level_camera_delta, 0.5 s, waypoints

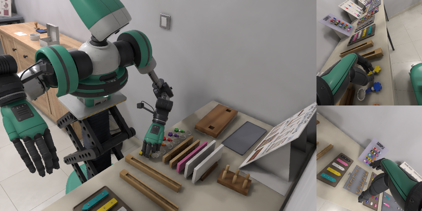R -258 422 439, 0 100 0, 74 0 -68, 96, tips 15 -12 123, 21 106 124, 4 106 125, -13 107 122, -28 104 102. L -1 720 785, -9 100 -4, 28 6 96, 7, tips 14 -35 124, 23 -57 125, 6 -57 124, -10 -43 56, -22 -41 51. Base. Camera 738, 3 52 85, 100 -6 0

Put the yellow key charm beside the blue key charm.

R500500500 L500500500500500500504t500503500i500498501m500497501r500500500l500500500
